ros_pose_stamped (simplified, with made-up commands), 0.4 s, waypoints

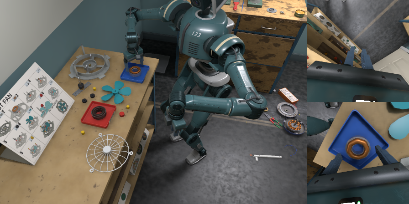R 348 -216 65, 0 0 -100, 99 13 0, 97. L 429 366 149, 0 0 -100, 20 98 0, 20. Base. Camera 806 877 1065, -31 -58 -75, -87 49 -2
right_pose: {position: {x: 0.3477, y: -0.2158, z: 0.0650}, orientation: {x: 0.660, y: 0.752, z: -0.001, w: 0.001}}
right_gripper: {position: 0.0974}
left_pose: {position: {x: 0.4290, y: 0.3657, z: 0.1490}, orientation: {x: -0.100, y: -0.995, z: 0.001, w: 0.001}}
left_gripper: {position: 0.0200}
base: {forward: 0.0000, left: 0.0000, turn_left: 0.000}

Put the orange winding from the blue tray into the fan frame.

right_pose: {position: {x: 0.3477, y: -0.2149, z: 0.0392}, orientation: {x: 0.660, y: 0.752, z: 0.002, w: -0.002}}
right_gripper: {position: 0.0894}
base: {forward: 0.0001, left: 0.0001, turn_left: 0.000}
